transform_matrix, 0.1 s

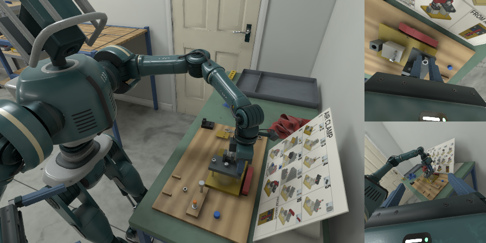R 293 -302 1149, 57 82 -7, 77 -57 -30, 110. L 569 111 971, 0 0 -100, 19 -98 0, 19. Base. Camera 600 -424 1542, -33 73 -60, 92 39 -3
right matrix: 0.284 0.768 0.574 0.293 -0.118 -0.566 0.816 -0.302 0.952 -0.299 -0.070 1.149; gripper: 0.110
left matrix: 0.981 0.195 -0.004 0.569 0.195 -0.981 -0.001 0.111 -0.004 0.000 -1.000 0.971; gripper: 0.019
base: 0.000 0.000 0.000

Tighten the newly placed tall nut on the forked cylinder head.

left matrix: 0.777 0.630 -0.002 0.570 0.630 -0.777 0.007 0.111 0.002 -0.007 -1.000 0.971
